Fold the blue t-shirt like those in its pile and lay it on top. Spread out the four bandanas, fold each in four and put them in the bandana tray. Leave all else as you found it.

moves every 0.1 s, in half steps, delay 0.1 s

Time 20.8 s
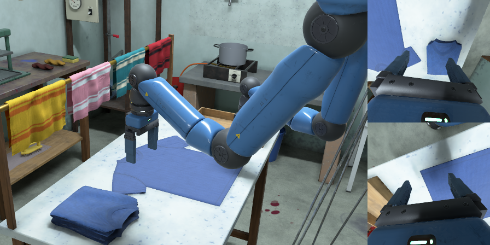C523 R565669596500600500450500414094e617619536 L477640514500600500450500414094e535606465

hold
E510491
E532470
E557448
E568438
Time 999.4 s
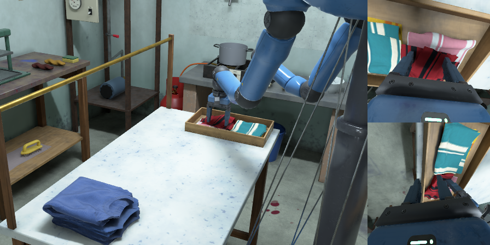C523 R580666700480595478492476403041e639629652 L547683683501600502408500540071e565621604

L504496498500514500474
L505498497500518500500
L507498495500520500483
L505498494500522500500
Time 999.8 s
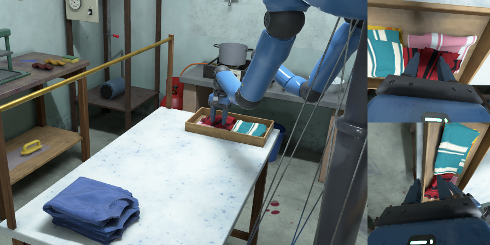C523 R580666700480595478492476403041e639629652 L548683682501600502414500550039e566622603

L505498494500524500490
L506502492500524500500
L506504492500524500497
L505504494500518500500
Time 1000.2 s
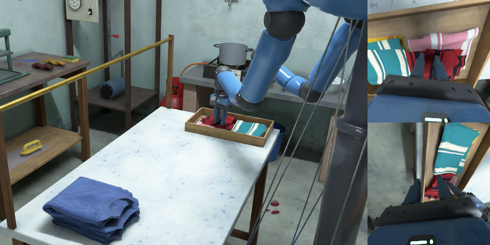C523 R580666700480595478492476403041e639629652 L550683681501600501424500565021e566623602

L504506495500512500500
L501510498
L500512500500502500500
L500510500
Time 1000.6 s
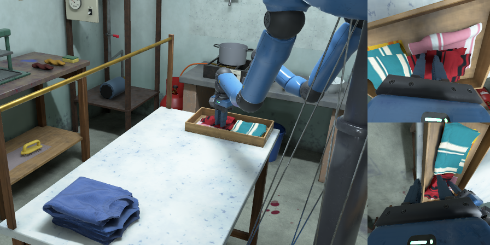C523 R580666700480595478492476403041e639629652 L550685680501600501430500571021e567623601

L500508500
L500504500
hold
hold
L500500500500500500493
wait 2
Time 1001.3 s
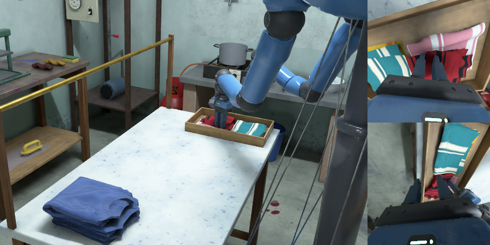C523 R580666700480595478492476403041e639629652 L550686680501600501430500571021e567623601

L501500498500500500504
hold
hold
L500498500500500500496
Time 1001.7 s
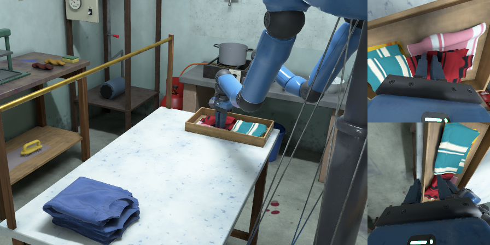C523 R580666700480595478492476403041e639629652 L550687680501600501430500571014e567623601

L501500498
L503500497500500500492
L504500495
L504502495
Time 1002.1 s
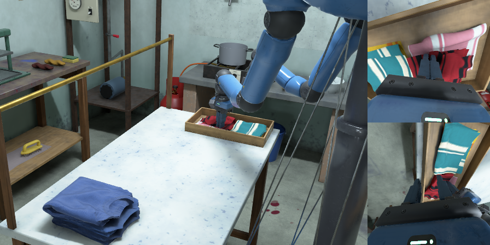C523 R580666700480595478492476403041e639629652 L550686680501600501430500571005e567624601

L504502495500500500495
L504502495
L506508492
L506510492
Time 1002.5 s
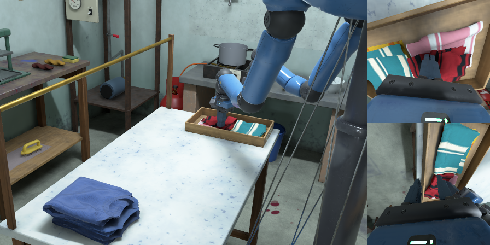C523 R580666700480595478492476403041e639629652 L551685679501600502430499571002e567624600

hold
L502506494
L504500493498498499500
L505496494498496499500
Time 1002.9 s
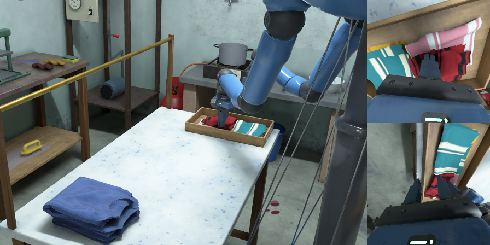C523 R580666700480595478492476403041e639629652 L552685679501600502430499571002e568624599

L507490495498494499500
L504490498
L501494498
hold
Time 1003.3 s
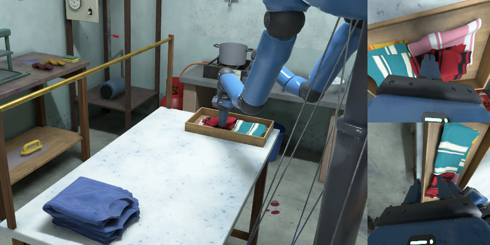C523 R580666700480595478492476403041e639629652 L553684678501600501427500569002e568625599

hold
hold
L503498500500498500500
L504496498500494500500
L508492496500492500500
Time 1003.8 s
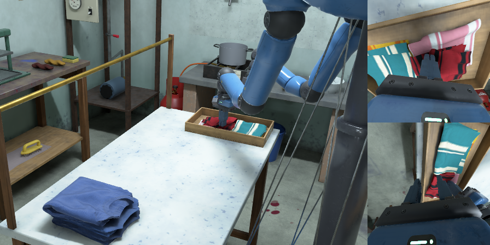C523 R580666700480595478492476403041e639629652 L553684678501600501427500568002e568625599

L512492495500490500500
L514492493500486500500
L515494491500484500500
L516496493500484500500
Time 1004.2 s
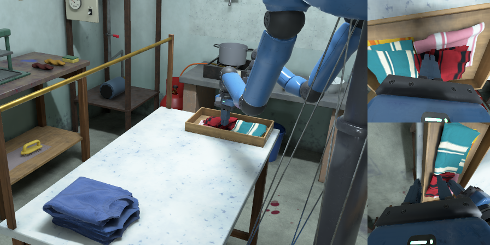C523 R580666700480595478492476403041e639629652 L555682677501600501422500562002e569626597

L516498493500484500500
L516500493500484500500
L518500491500486500500
L516502493500486500500
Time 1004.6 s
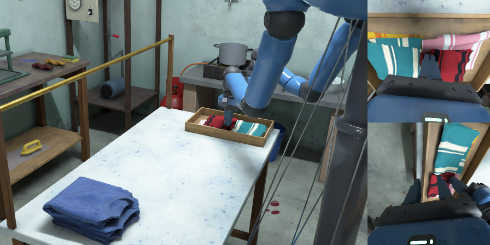C523 R580666700480595478492476403041e639629652 L559681675501600501414500551002e571627595

L514502496500488500500
L511502496500492500500
L508502496500494500500
hold
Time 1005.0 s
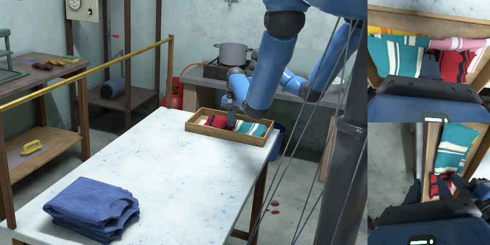C523 R580666700480595478492476403041e639629652 L562682674501600501410500544002e572628594

hold
hold
L500502500
L502506501500500500510
hold
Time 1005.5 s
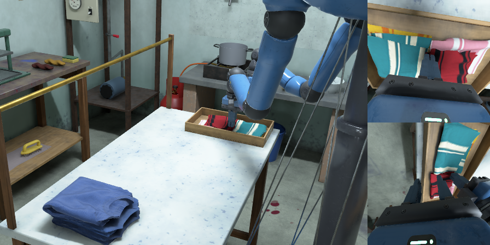C523 R580666700480595478492476403041e639629652 L562682673501600501410500543002e572628593

L500502500500498500520
L504500498
L508500496500500500528
L512498495
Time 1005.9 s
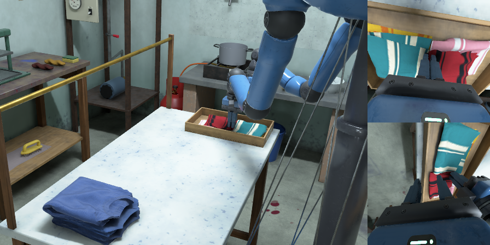C523 R580666700480595478492476403041e639629652 L563683674501600501410500543014e572628593

L514496493500500500506
L515494494
L515490494
L512486495
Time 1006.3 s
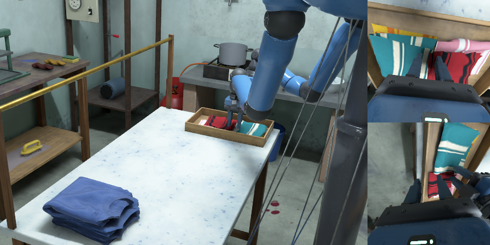C523 R580666700480595478492476403041e639629652 L566682672501600502410500543034e573628592

L509480495
L504470495
L500466497500500500503
L498478499
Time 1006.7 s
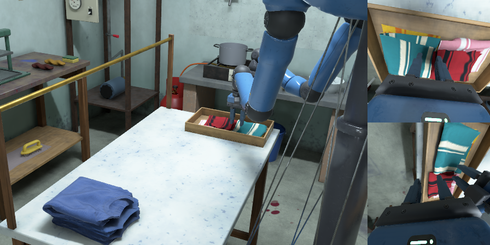C523 R580666700480595478492476403041e639629652 L568678671501600502410500543034e574629591

hold
hold
hold
hold
hold
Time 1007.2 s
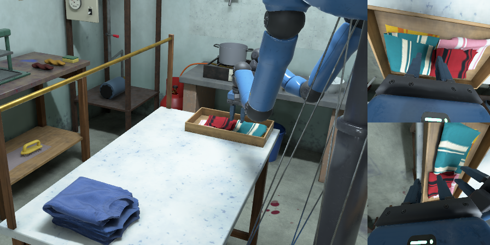C523 R580666700480595478492476403041e639629652 L567675671501600502410500543037e574629592

R503492500503500503503 L498490493502500501503
R506484499508500506511 L495478488505500504513
R510474500512500510500 L491468482509500508500
R514466501515500513510 L488460474511500509509
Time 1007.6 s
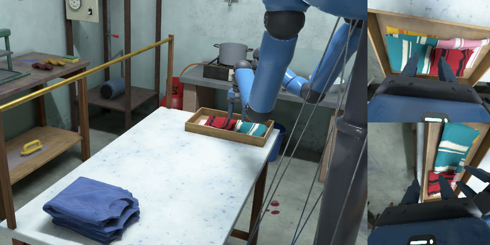C523 R581664700477596482493480402052e640630650 L567672670499600504410497543050e574629590

R517464501515500513500 L483456468512500510500
R517466504515500513507 L479458462512500510507
R517470504514500511500 L475464458511500509500
R519476505512500510506 L473470457506502508506
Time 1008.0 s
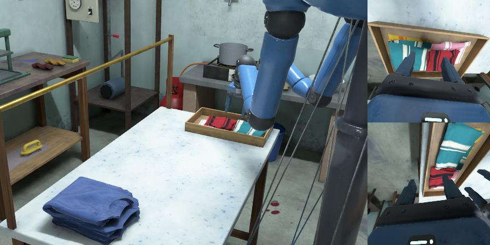C523 R585656701468594493494491401066e645632645 L563662662491599514410486542066e574633581

R521478507512500510500 L472474456506502508500
R520480504511500509505 L469476453506502508506
R520480504511500509500 L465476451506502508500
R520482504511500509506 L465478451506504508505
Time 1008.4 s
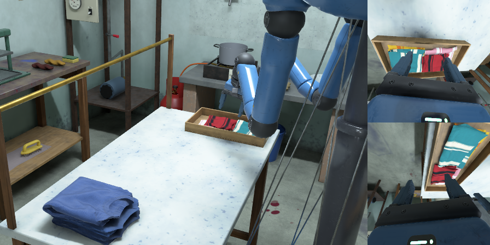C523 R590651702460591503495501400077e650634640 L555656650485597521412477542078e575635568

R519482505509500508500 L464480449505504507500
R521484507509502508504 L461480447505504507505
R522484508509502508500 L458482444505504507500
R522486505508500506503 L456484443504506508503
